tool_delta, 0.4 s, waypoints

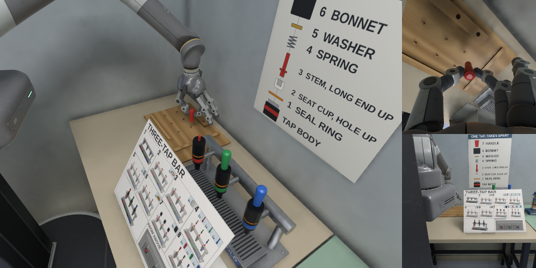R -4 588 838, 5 100 -2, 92 -6 -40, 17, tips 0 -21 175, 30 101 174, 0 19 177, -30 97 176. Camera 703, 4 65 76, 100 -6 0

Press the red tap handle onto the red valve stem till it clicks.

R437539436500500500485t500512495i500495502m500480492r500498501
